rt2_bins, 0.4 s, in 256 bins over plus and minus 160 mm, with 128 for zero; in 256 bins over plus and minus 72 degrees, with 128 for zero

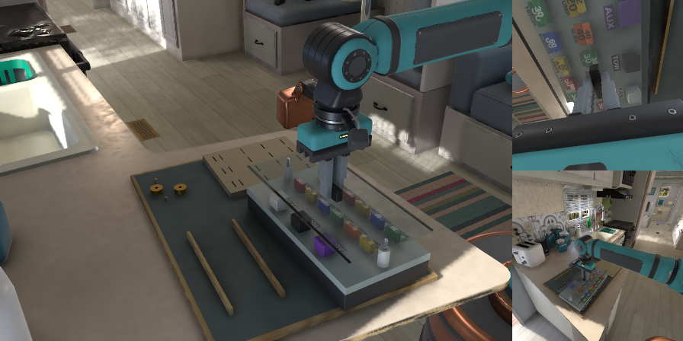R 714 -232 118, 0 0 -100, 95 -32 0, 13. Camera 1342 208 608, -61 -60 -51, -69 73 -3

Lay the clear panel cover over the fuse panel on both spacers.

0 127 129 121 128 128 128 193
